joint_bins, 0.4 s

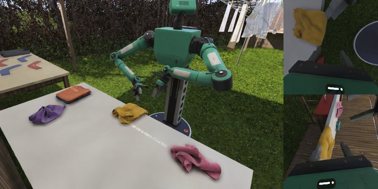R joints 41 51 -98 119 -64 -35 5, 447 -63 851, 67 72 -19, -7 31 95, 66. L joints 74 37 -105 136 37 -76 15, 407 70 902, 39 -22 -90, -92 0 -39, 66. Torso joints 682. Base. Camera 1241 600 1461, -68 -54 -49, -64 77 3

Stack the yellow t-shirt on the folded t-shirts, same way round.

115 119 130 127 132 94 130 153 115 119 108 133 57 105 146 154 127 128 128 128
